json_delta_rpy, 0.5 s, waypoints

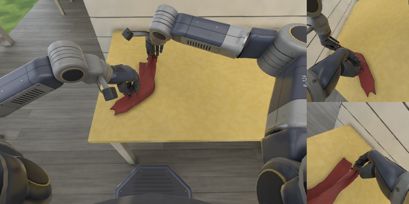R 598 9 898, 4 1 -100, 98 18 4, 0, tips 12 55 117, 23 53 124, 4 61 127, -12 51 121, -28 54 109. L 401 82 895, 2 -2 -100, -66 75 -3, 0, tips 16 -47 121, 22 -59 126, 4 -55 125, -13 -50 122, -27 -52 110. Base. Head 0 58. Camera 103 1 1310, 53 0 -85, 0 -100 0

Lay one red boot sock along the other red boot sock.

{"right": {"position": {"x": 0.0, "y": 2.7, "z": -30.3}, "rotation": {"roll": -0.1, "pitch": 0.1, "yaw": -0.7}, "thumb": {"thumb_x": 8.1, "thumb_y": 21.3, "thumb_z": -14.0}, "index": {"index_x": -4.5, "index_y": -19.5, "index_z": -10.1}, "middle": {"middle_x": 0.6, "middle_y": -16.0, "middle_z": -8.0}, "ring": {"ring_x": 0.0, "ring_y": -0.1, "ring_z": 0.0}, "little": {"little_x": 0.1, "little_y": 0.0, "little_z": 0.0}}, "left": {"position": {"x": -0.7, "y": 7.7, "z": -28.2}, "rotation": {"roll": 0.0, "pitch": -0.2, "yaw": 0.0}, "thumb": {"thumb_x": 5.6, "thumb_y": -31.8, "thumb_z": -20.3}, "index": {"index_x": -2.9, "index_y": 25.8, "index_z": -12.5}, "middle": {"middle_x": 0.6, "middle_y": 10.6, "middle_z": -5.5}, "ring": {"ring_x": 0.0, "ring_y": -0.7, "ring_z": -0.1}, "little": {"little_x": 0.0, "little_y": -0.8, "little_z": 0.0}}, "head": {"pan": -0.1, "tilt": 0.0}}
